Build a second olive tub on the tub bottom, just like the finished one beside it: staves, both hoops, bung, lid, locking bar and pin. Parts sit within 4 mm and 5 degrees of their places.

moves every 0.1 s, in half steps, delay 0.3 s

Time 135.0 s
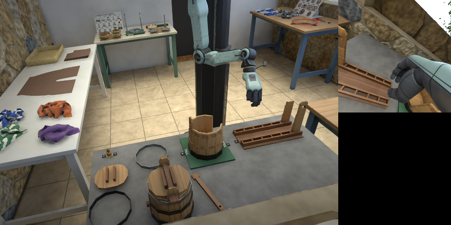C534 R613679533501600499506499400028t519533648i530579650m508580649r487549580e549641622

R613504526500488498500
R611506525500490500500
R607512525500492500500
R592520521500494498500
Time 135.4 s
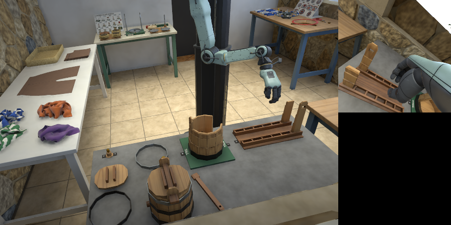C534 R642680540500600500517500401028t519533648i530579650m508580649r487549580e562638616

R570528517500494498500
R543538511
R520544504
R506538499
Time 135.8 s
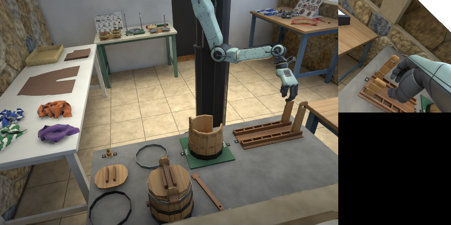C534 R662684545499600500522500402028t519533648i530579650m508580649r487549580e575634613

R500526500
R498514500
R498504500
hold
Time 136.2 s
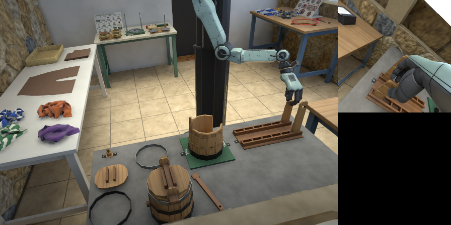C534 R665692545500600500522500402028t519533648i530579650m508580649r487549580e577633612

hold
hold
Rt500501500i500498500m500499500
Rt500505500i500495500m500496500
hold
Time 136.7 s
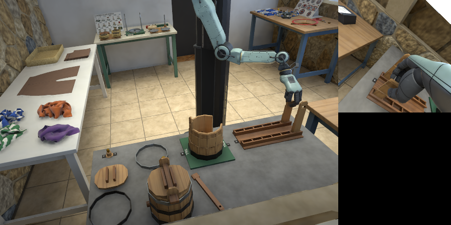C534 R665693545500600500522500403028t519533648i530579650m508580649r487549580e577633612

Ri500495500m500496500
Rt500503500i500495500m500496500
Rt500503500i500495500m500496500
Rt500503500i500495500m500496500
Rt500503500i500495500m500496500
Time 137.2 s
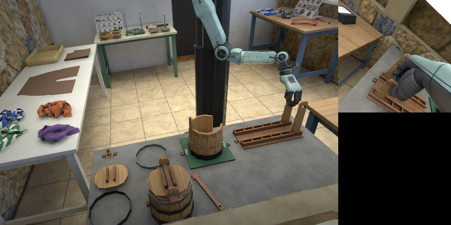C534 R665693545500600500522500403018t519537648i530574650m508575649r487549580e577633612

Rt500503500i500495500m500496500
Rt500499500i500499499m500496500
Ri500500499m500495500
Rm500495500
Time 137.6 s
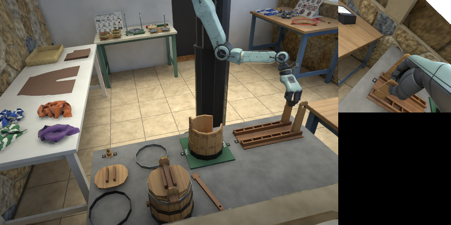C534 R665693545500600500522500403010t519540649i531568650m508570650r487549580e577633612

Rt501506498i499498499m500499499
Rt502519495i498492498m499495497r500500497
Rt503529490i498487496m499490494r500500496
Rt503530488i497485494m499486493
